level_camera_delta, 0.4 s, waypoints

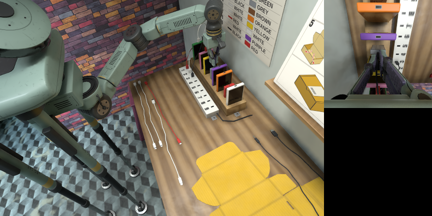R 125 640 803, 0 100 0, -96 0 -29, 7. Base. Camera 798, -16 75 64, 98 20 0

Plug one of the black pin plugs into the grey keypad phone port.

R500513500500500500499 B500500500
